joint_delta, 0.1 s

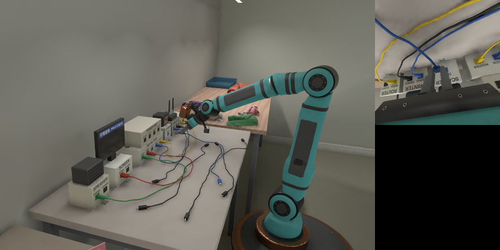R joints 0 -10 127 20 19 -26, 671 30 66, 70 12 -71, -18 98 -1, 15. Camera -219 1263 602, 54 -78 -31, -81 -58 4

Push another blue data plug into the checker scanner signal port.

R508538480659519296485
